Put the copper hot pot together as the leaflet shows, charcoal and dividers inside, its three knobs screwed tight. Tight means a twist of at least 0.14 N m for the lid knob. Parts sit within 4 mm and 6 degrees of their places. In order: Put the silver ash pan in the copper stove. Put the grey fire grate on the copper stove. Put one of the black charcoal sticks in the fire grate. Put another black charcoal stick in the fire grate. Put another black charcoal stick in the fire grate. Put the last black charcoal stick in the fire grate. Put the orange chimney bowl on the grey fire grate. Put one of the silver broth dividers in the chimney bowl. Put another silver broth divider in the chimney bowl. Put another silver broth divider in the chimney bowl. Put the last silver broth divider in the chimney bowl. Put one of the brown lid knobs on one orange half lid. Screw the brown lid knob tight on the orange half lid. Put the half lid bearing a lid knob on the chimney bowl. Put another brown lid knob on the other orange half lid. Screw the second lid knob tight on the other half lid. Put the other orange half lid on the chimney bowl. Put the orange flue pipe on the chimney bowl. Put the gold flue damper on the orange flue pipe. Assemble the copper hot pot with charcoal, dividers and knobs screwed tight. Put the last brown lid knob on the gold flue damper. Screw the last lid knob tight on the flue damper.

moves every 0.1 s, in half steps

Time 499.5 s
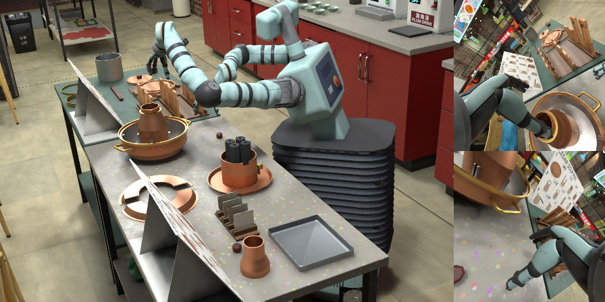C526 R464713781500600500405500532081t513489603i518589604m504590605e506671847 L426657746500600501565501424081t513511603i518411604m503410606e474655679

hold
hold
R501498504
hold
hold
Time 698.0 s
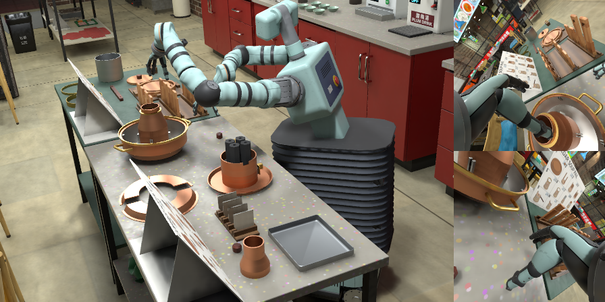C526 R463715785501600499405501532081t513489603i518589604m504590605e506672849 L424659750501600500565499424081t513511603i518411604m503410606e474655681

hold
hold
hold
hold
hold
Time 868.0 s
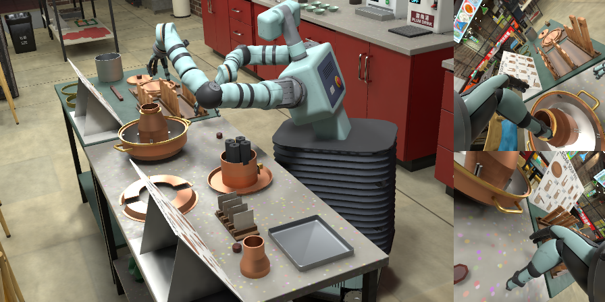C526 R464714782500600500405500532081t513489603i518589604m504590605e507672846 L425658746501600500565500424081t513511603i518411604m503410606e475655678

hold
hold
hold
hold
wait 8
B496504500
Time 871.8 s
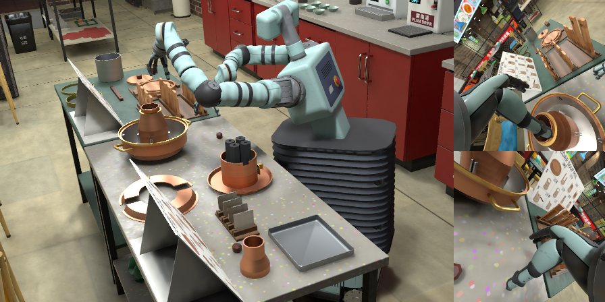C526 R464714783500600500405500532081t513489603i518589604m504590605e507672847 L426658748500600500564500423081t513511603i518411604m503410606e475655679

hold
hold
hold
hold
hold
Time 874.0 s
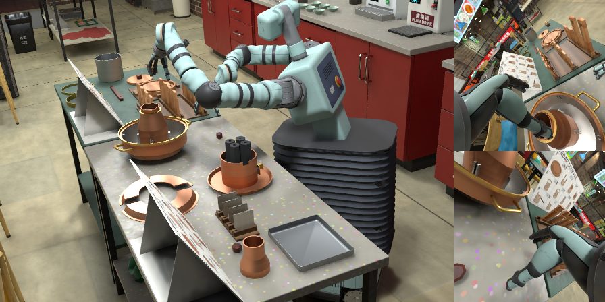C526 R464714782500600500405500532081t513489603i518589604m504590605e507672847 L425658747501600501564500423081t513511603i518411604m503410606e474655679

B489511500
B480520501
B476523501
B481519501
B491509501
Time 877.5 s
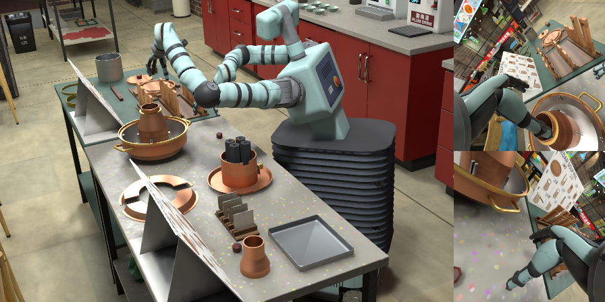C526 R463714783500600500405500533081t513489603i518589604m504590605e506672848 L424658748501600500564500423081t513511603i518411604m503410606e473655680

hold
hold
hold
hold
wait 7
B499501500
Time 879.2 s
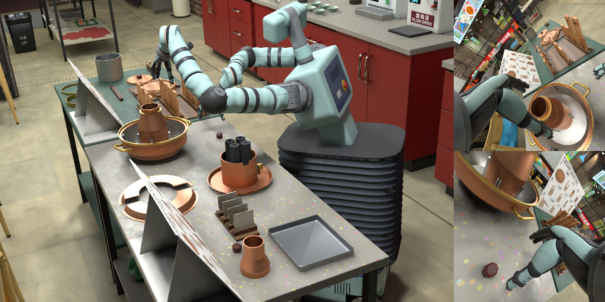C526 R469713770500600501406500533081t513489603i518589604m504590605e511672835 L430658734500600501564501423081t513511603i518411604m503410606e478655668

hold
hold
hold
hold
hold
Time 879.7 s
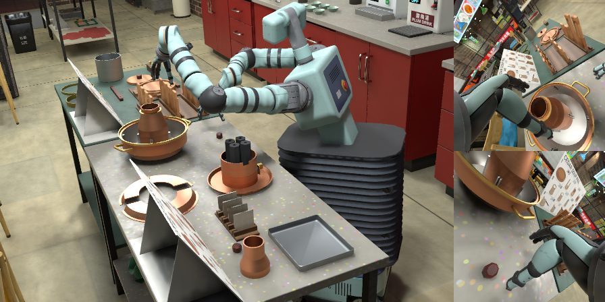C526 R469714769500600500406500533081t513489603i518589604m504590605e512672834 L430658735501600500564500423081t513511603i518411604m503410606e478655666

hold
hold
hold
hold
hold
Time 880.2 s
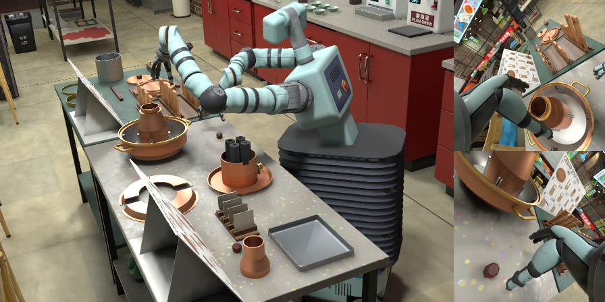C526 R469714769500600500406500533081t513489603i518589604m504590605e512672834 L430658735501600500564500423081t513511603i518411604m503410606e478655666

hold
hold
B501499500
B506493500
B516483501
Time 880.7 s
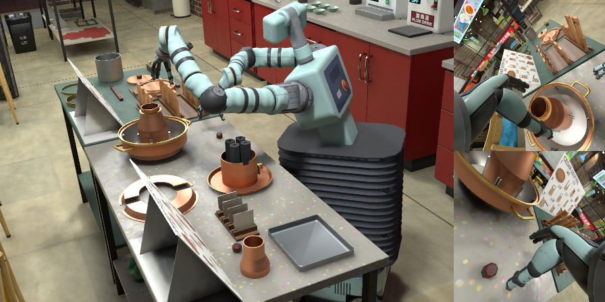C526 R468714770500600500406500533081t513489603i518589604m504590605e511672835 L430658735500600501564500423081t513511603i518411604m503410606e478655668

B523476502
B523476501
B516483500
hold
hold
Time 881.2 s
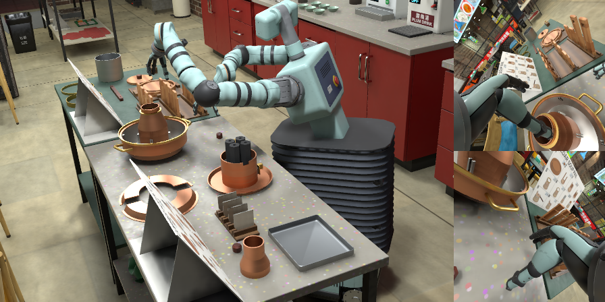C526 R463714784500600499405500533081t513489603i518589604m504590605e506672847 L425658749501600500564500423081t513511603i518411604m503410606e474655679

hold
hold
hold
hold
hold
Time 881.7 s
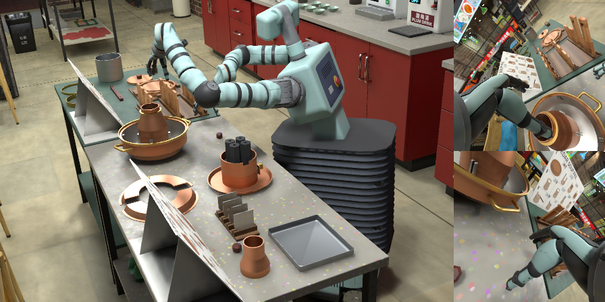C526 R463714783500600500405500533081t513489603i518589604m504590605e506672847 L424658748501600500564500423081t513511603i518411604m503410606e473655680

hold
hold
hold
hold
hold
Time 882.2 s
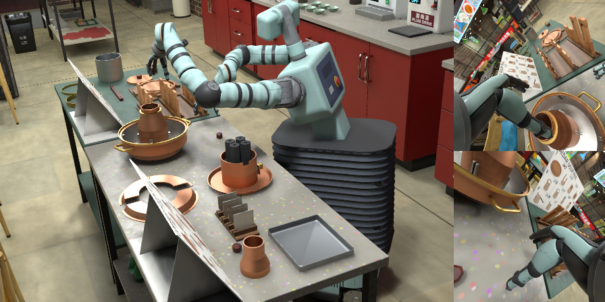C526 R463714783500600500405500533081t513489603i518589604m504590605e506672847 L425658748501600500564500423081t513511603i518411604m503410606e473655680

hold
hold
hold
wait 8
B496504500
B487512500
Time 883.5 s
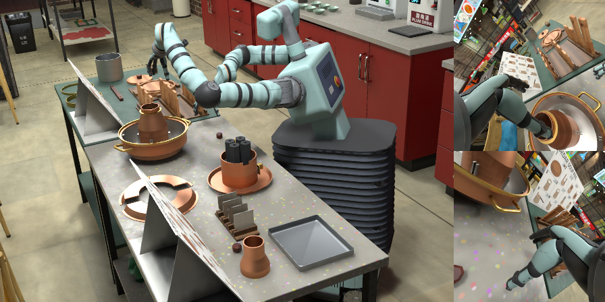C526 R464714782500600500405500533081t513489603i518589604m504590605e507672846 L425658748501600500564500423081t513511603i518411604m503410606e474655679

B478520500
B476523500
B481518500
B491508500
hold
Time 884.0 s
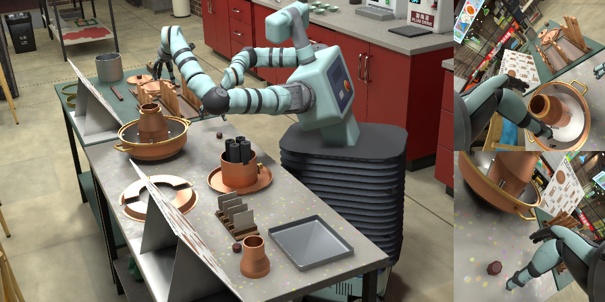C526 R470713768500600501405499532081t513489603i518589604m504590605e512672835 L431658732500600501564501423081t513511603i518411604m503410606e479655667

hold
hold
hold
hold
hold
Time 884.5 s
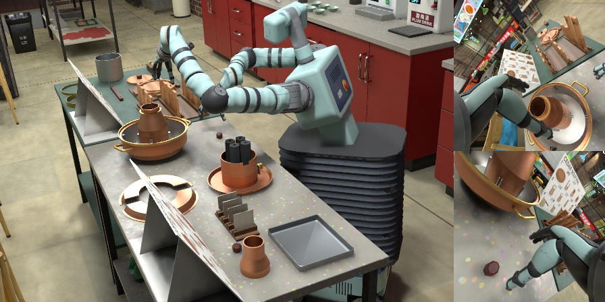C526 R470714769500600500405500532081t513489603i518589604m504590605e512672834 L431658734500600501564500423081t513511603i518411604m503410606e479655667

hold
hold
hold
hold
hold
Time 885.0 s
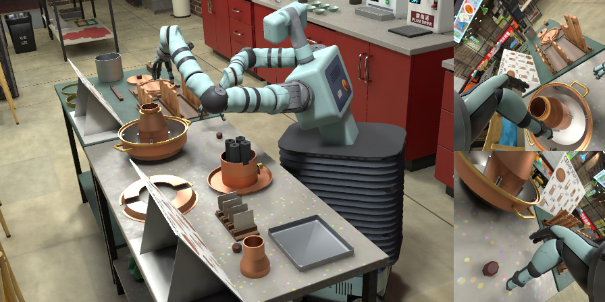C526 R469714770500600500405500533081t513489603i518589604m504590605e512672835 L430658735501600501564500423081t513511603i518411604m503410606e479655667

hold
B504497500
B513488500
B523480501
B526478501
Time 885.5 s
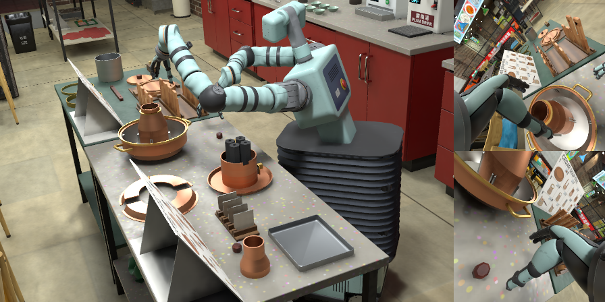C526 R466714776500600500405500532081t513489603i518589604m504590605e509673841 L428658740500600501564501423081t513511603i518411604m503410606e476655674

B520482501
hold
hold
hold
hold
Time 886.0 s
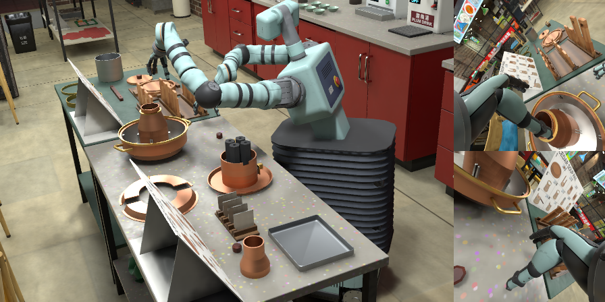C526 R464713782500600500405500532081t513489603i518589604m504590605e506672847 L425658747500600501565501424081t513511603i518411604m503410606e474655679

hold
hold
hold
hold
hold
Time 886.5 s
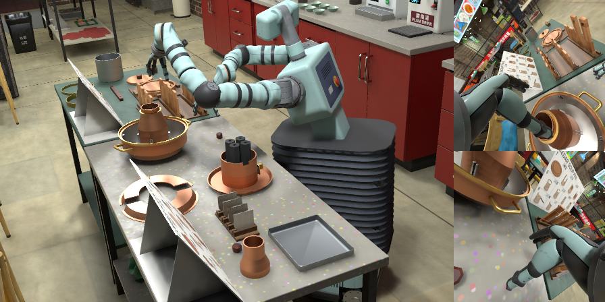C526 R463714783500600500405500532081t513489603i518589604m504590605e506672847 L424658747501600500564500424081t513511603i518411604m503410606e473655679

hold
hold
hold
hold
hold
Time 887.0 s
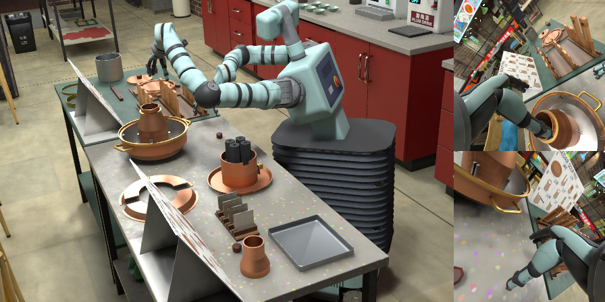C526 R463714782500600500405500532081t513489603i518589604m504590605e506672847 L424658747501600501564500424081t513511603i518411604m503410606e473655679

hold
hold
hold
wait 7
B495505500
B485514500
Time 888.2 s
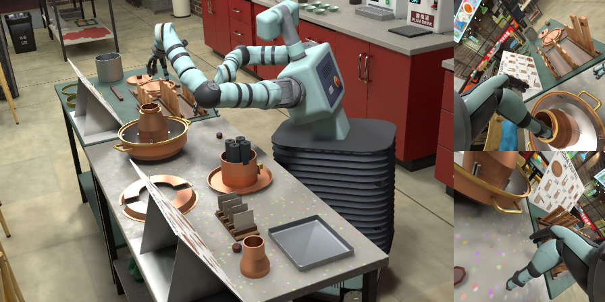C526 R463714782500600499405500532081t513489603i518589604m504590605e506672846 L424658747501600500564500424081t513511603i518411604m503410606e474655678

B476522501
B474524501
B480519501
B491510500
hold
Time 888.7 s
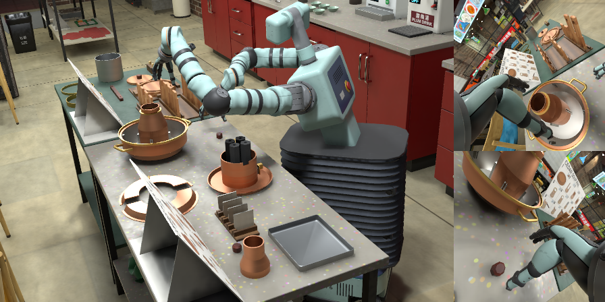C526 R470714767500600501405500532081t513489603i518589604m504590605e512672833 L431658731500600501565501424081t513511603i518411604m503410606e480655665

hold
hold
hold
hold
hold
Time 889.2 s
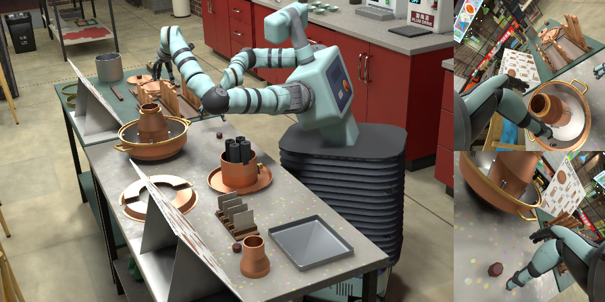C526 R470714767500600500405500532081t513489603i518589604m504590605e512672833 L431658732500600501565500424081t513511603i518411604m503410606e480655665

hold
hold
hold
hold
hold
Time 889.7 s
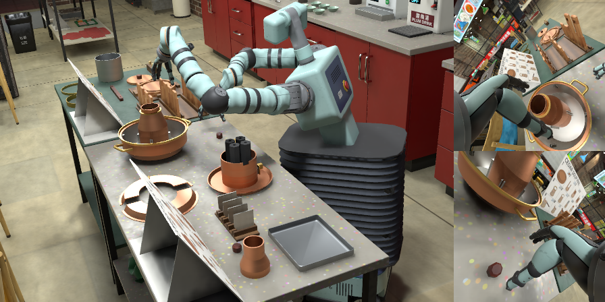C526 R469714768500600500405500532081t513489603i518589604m504590605e512672833 L431658733500600501565500424081t513511603i518411604m503410606e480655665

hold
B504496500
B513487500
B521478500
B525475500
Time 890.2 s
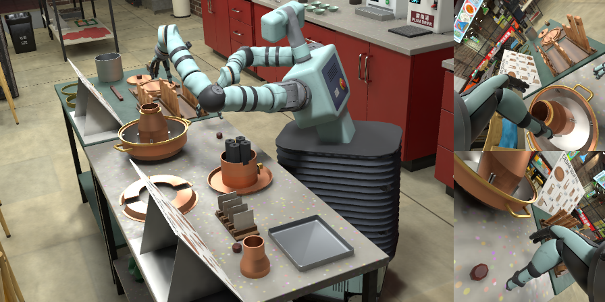C526 R466714777500600500405500532081t513489603i518589604m504590605e509673840 L427658741501600501565500424081t513511603i518411604m503410606e476655672

B521479500
B510489500
hold
hold
hold
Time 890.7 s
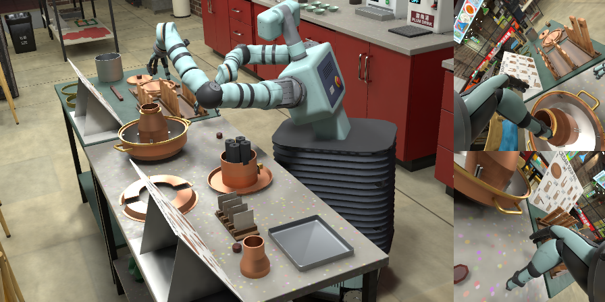C526 R464713781500600500405500532081t513489603i518589604m504590605e506672847 L426657745500600501565501424081t513511603i518411604m503410606e475655678

hold
hold
hold
hold
hold
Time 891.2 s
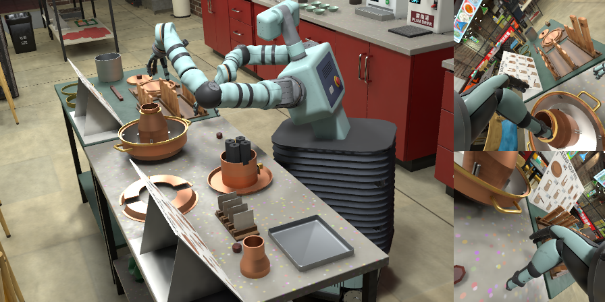C526 R464714782500600500405500532081t513489603i518589604m504590605e506672847 L425658747500600501565500424081t513511603i518411604m503410606e474655679

hold
hold
hold
hold
hold
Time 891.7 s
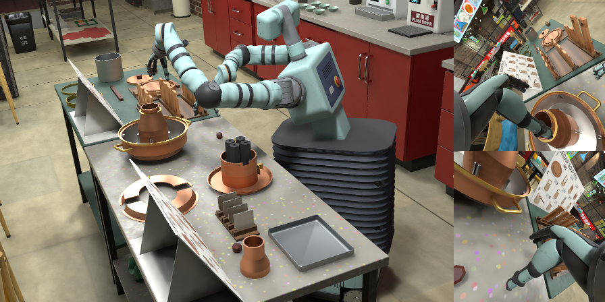C526 R464714782500600500405500532081t513489603i518589604m504590605e506672847 L425658747501600501565500424081t513511603i518411604m503410606e474655679

hold
hold
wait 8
B498502500
B491510500
B482520499
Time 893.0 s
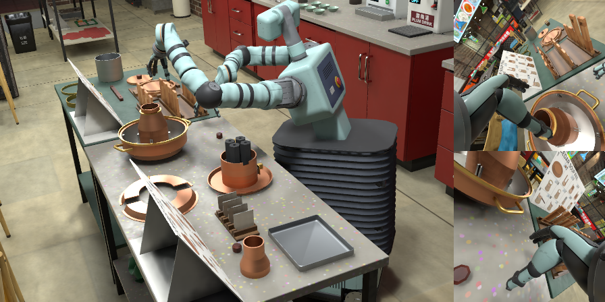C526 R465715780500600499405501532081t513489603i518589604m504590605e507672844 L426659745501600500565499424081t513511603i518411604m503410606e475655676

B478525499
B480523499
B488513500
hold
hold
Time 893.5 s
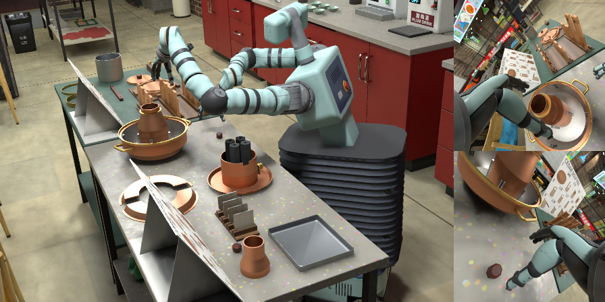C526 R469714768500600500405500532081t513489603i518589604m504590605e511673834 L430658732500600501565500424081t513511603i518411604m503410606e478655666

hold
hold
hold
hold
hold
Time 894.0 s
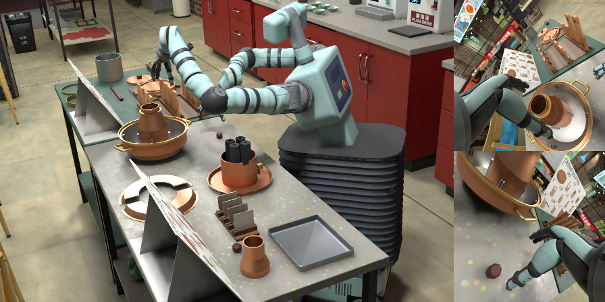C526 R469714768500600500405500532081t513489603i518589604m504590605e511672833 L430658733500600501565500424081t513511603i518411604m503410606e479655665

hold
hold
hold
hold
hold
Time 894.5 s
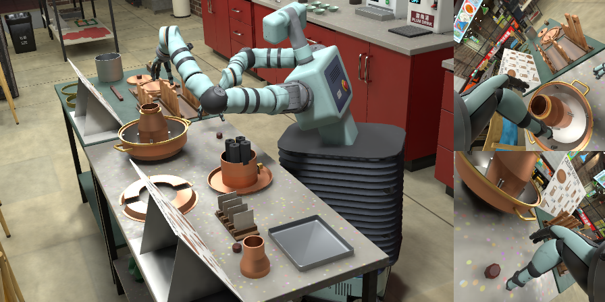C526 R468714769500600500405500532081t513489603i518589604m504590605e511672833 L430658733500600501564500424081t513511603i518411604m503410606e479655666

hold
B505494500
B515483500
B522475500
B522475500
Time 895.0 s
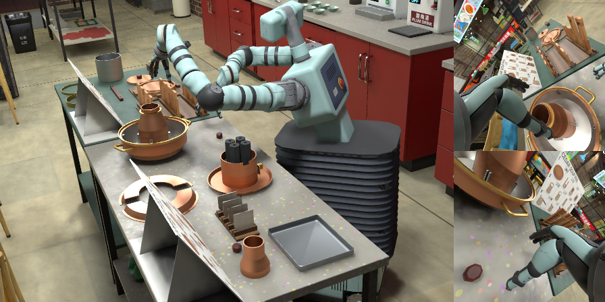C526 R466714776500600500405500532081t513489603i518589604m504590605e509673842 L427658741500600501564500424081t513511603i518411604m503410606e475655674

B517482500
hold
hold
hold
hold
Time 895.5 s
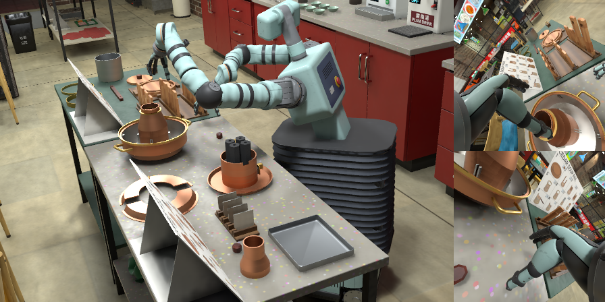C526 R464714781500600500405500532081t513489603i518589604m504590605e506672847 L425658746500600501565501424081t513511603i518411604m503410606e474655679

hold
hold
hold
hold
R504496499
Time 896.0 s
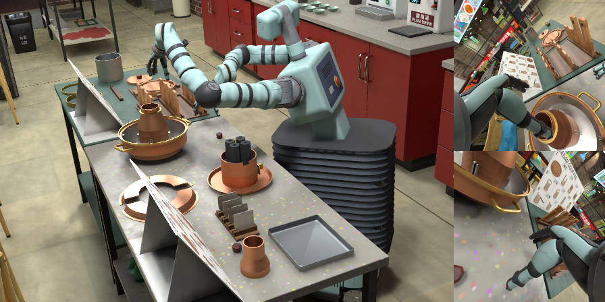C526 R464714782500600500405500532081t513489603i518589604m504590605e506672847 L425658747500600501564500424081t513511603i518411604m503410606e474655679

hold
hold
hold
hold
hold
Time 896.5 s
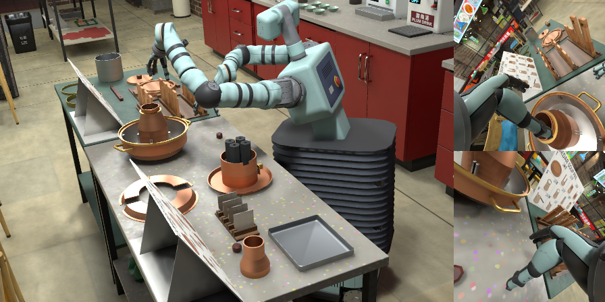C526 R464714783500600500405500532081t513489603i518589604m504590605e506672847 L425658747501600501564500424081t513511603i518411604m503410606e474655679

hold
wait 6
B499501500
B491508500
B481519500
B475525499
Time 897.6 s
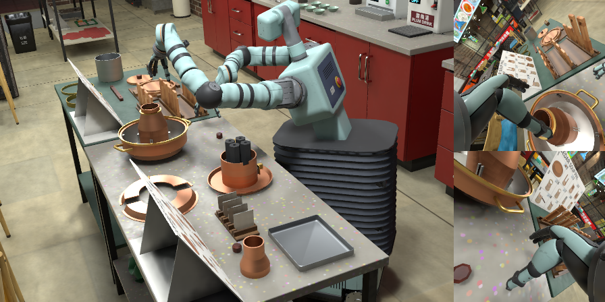C526 R465715779500600499405501532081t513489603i518589604m504590605e508672842 L427659744501600500564499424081t513511603i518411604m503410606e476655674

B476523499
B485515500
hold
hold
hold
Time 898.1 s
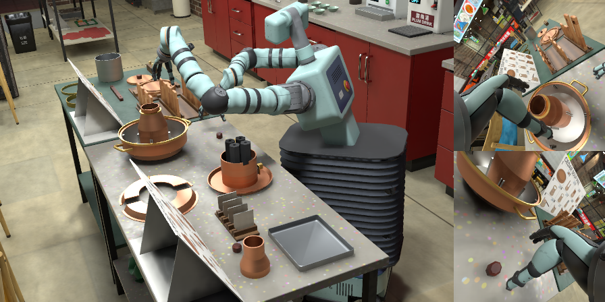C526 R469715770500600500405500532081t513489603i518589604m504590605e512673834 L430659734501600500564500423081t513511603i518411604m503410606e479656666

hold
hold
hold
hold
hold
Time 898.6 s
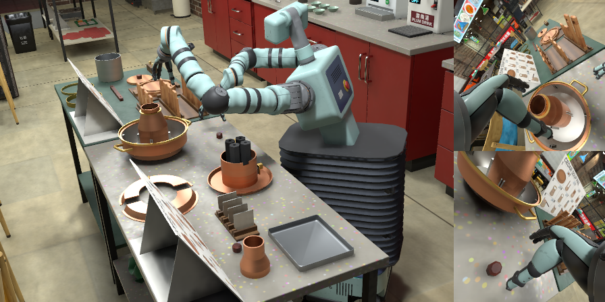C526 R470714769500600500405500532081t513489603i518589604m504590605e512672833 L431658733500600501564500424081t513511603i518411604m503410606e480655666

hold
hold
hold
hold
hold
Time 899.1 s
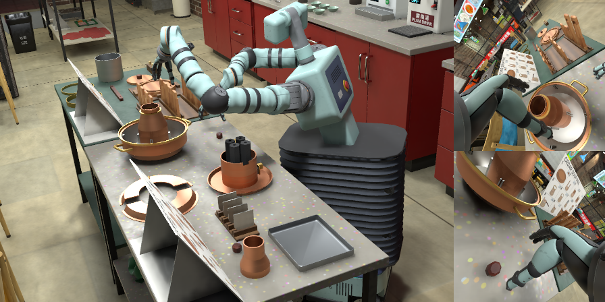C526 R469714769500600500405500532081t513489603i518589604m504590605e512672833 L431658733500600501564500423081t513511603i518411604m503410606e480655666

B504495500
B513486501
B521477501
B524474501
B518480500
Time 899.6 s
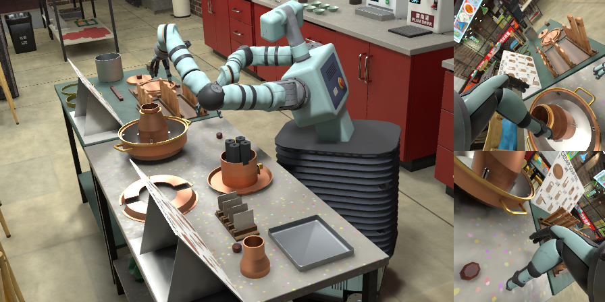C526 R465714780500600500405500532081t513489603i518589604m504590605e508673845 L426658745501600500565500424081t513511603i518411604m503410606e475655677

B508491500
hold
hold
hold
hold
